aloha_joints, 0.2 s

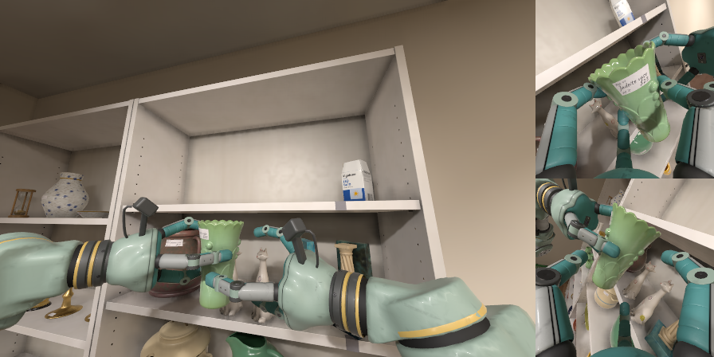R joints 109 25 -68 122 58 -46 171, 416 138 139, 39 92 4, 92 -39 0, 113, tips 0 -65 147, 56 32 147, -56 32 147. L joints 86 61 -20 127 -114 75 -79, 428 210 164, 74 -67 0, -67 -74 0, 59, tips 0 55 146, 27 -19 145, -20 -14 143. Torso joints 500. Camera 107 23 227, 95 24 21, 25 -97 0
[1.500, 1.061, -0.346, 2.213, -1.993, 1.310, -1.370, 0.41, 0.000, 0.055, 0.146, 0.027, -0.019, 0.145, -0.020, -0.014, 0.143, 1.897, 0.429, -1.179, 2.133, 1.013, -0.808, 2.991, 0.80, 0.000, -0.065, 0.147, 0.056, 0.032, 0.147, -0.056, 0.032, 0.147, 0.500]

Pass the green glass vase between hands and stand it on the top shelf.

[1.503, 1.059, -0.347, 2.214, -1.995, 1.312, -1.365, 0.31, -0.001, 0.022, 0.140, 0.026, 0.002, 0.141, -0.012, 0.007, 0.136, 1.839, 0.353, -1.127, 2.085, 1.013, -0.859, 2.949, 0.80, 0.000, -0.065, 0.146, 0.056, 0.032, 0.146, -0.056, 0.032, 0.146, 0.500]
